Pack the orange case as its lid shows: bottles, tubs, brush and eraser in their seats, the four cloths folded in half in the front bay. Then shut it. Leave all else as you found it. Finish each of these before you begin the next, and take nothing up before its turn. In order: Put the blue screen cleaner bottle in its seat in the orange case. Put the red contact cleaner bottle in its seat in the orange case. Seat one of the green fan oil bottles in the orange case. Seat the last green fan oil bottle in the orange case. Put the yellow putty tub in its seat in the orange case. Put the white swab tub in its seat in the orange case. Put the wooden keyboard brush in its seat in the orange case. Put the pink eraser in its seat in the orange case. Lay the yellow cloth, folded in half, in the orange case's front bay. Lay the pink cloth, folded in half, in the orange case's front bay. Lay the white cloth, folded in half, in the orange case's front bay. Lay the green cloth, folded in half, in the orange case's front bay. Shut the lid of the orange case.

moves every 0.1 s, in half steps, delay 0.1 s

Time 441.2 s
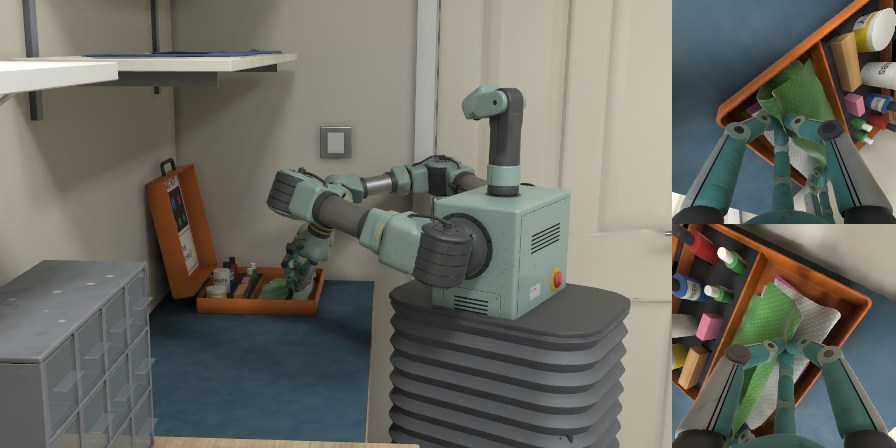C512 R478640786460589524590542494002t500493646i506507647m493507646e571579783 L476641747461590516409459506003t500508646i506492647m493492647e480571671

R492496486 L500492488
L500494490496498499500
R497498493
hold
hold
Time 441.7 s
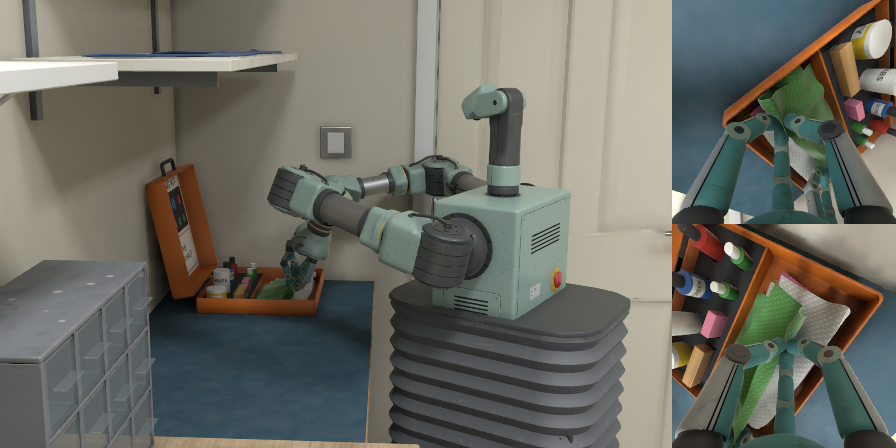C512 R476640784460589524590542494002t500493646i506507647m493507646e569578782 L475640745460591513409460506003t500508646i506492647m493492647e480569671

R501496496
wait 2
R502496498 L502498498
R504498501 L504500501502500500500
R507498505 L505504505504502501500
R509500508 L507506507
R512500510 L508506510506502501500
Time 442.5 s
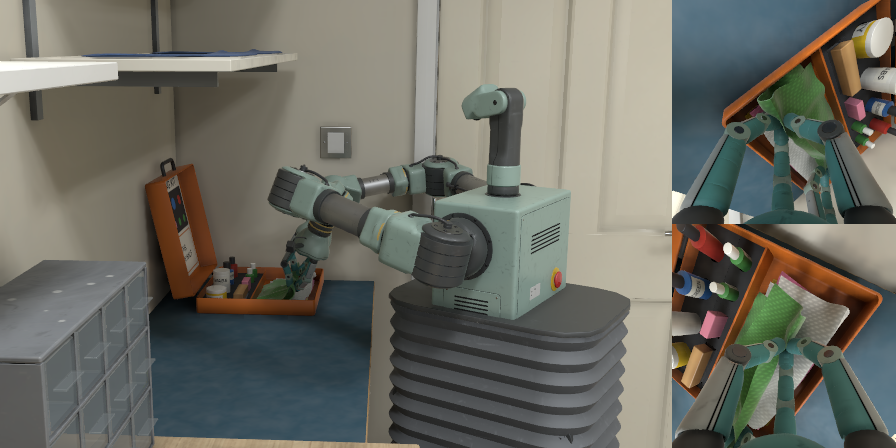C512 R477641785460589524590542494002t500493646i506507647m493507646e569579782 L476640746460591514409459506003t500508646i506492647m493492647e481570672

R514502513 L510506512506502499500
R516502513500498502500 L512506512506502499500
R514502511 L512508510506502499500
R515502509 L513508508506502501500
R515502507502500502500 L513506506506502501500
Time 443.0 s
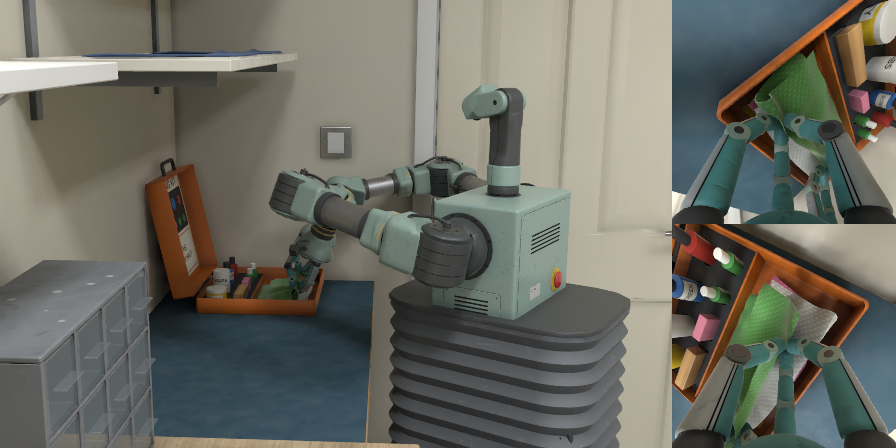C512 R479641788459588523590543495002t500493646i506507647m493507646e572579784 L478642749461590518409459506003t500508646i506492647m493492647e481572673

R513500504 L511504504
R510500502 L508502503
R506498501 L506500501
L502498498502500500500
hold
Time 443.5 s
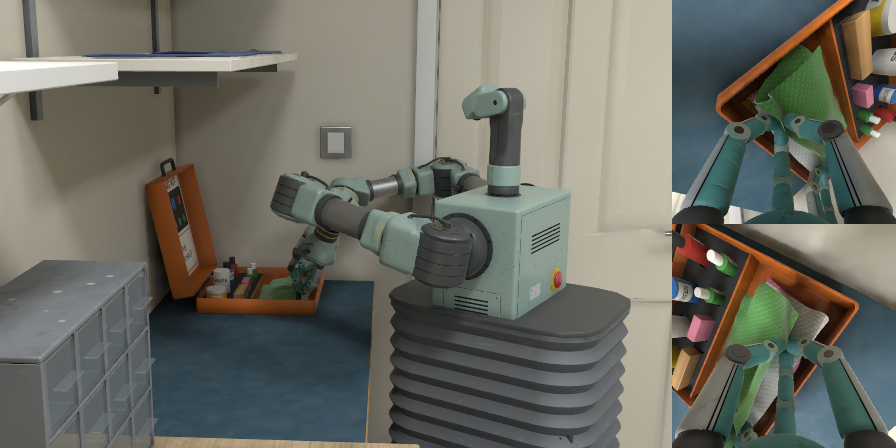C512 R481642789458588524590544495002t500493646i506507647m493507646e575580785 L480643751461590520409459506003t500508646i506492647m493492647e481573674

hold
hold
Rt500494500i504498500m497498500
Rt500492498
Rt500492498m497499500
Rt500489500
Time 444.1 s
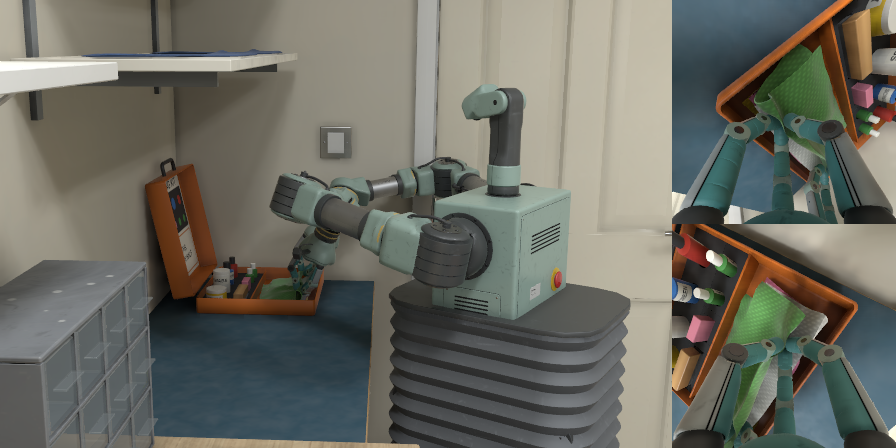C512 R481642789458588524590544495005t500489645i509506647m491506646e575580785 L480643750461590520409459506003t500508646i506492647m493492647e481573673

Rt500485502
Rt500484502
Rt500485502
Rt500491501
hold
